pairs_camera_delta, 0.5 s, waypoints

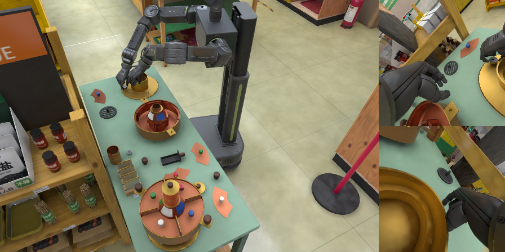R -398 -243 1766, -4 68 73, -49 62 -61, 15, tips 11 21 104, 15 60 105, 6 38 55, -9 35 49, -19 34 44. L -291 -239 1569, -1 68 73, 93 -27 26, 16, tips 13 -25 105, 20 -54 105, 5 -53 105, -9 -34 56, -18 -33 50. Base. Camera 1170, 1 -68 -74

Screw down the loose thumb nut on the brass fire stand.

R: position x=+0 y=+0 z=+0 grip=-15 thumb thumb_x=-7 thumb_y=+14 thumb_z=-1 index index_x=+8 index_y=-14 index_z=-2 middle middle_x=+0 middle_y=+0 middle_z=+3 ring ring_x=+0 ring_y=+0 ring_z=+2 little little_x=+0 little_y=+0 little_z=+2 | L: position x=+0 y=+0 z=+0 rotation rx=-0.1 ry=+0.0 rz=+0.0 grip=+1 thumb thumb_x=+0 thumb_y=+0 thumb_z=+0 index index_x=+0 index_y=+0 index_z=+0 middle middle_x=+0 middle_y=+0 middle_z=+0 ring ring_x=+0 ring_y=+1 ring_z=-1 little little_x=+1 little_y=+0 little_z=-1 | base forward=+0 left=+0 turn_left=+0.0
